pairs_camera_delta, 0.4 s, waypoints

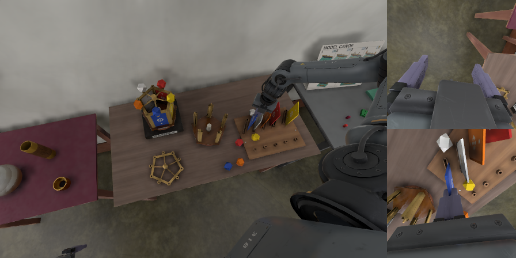R 327 -81 870, 0 40 92, 91 38 -17, 3. L -414 491 616, 0 40 92, -14 -91 39, 94. Base. Camera 957, 0 -40 -92

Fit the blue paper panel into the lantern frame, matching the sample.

R: position x=-49 y=-48 z=-92 rotation rx=+0.0 ry=+2.4 rz=+5.6 grip=-3 | L: position x=+0 y=+0 z=+0 | base forward=+0 left=+0 turn_left=+0.0
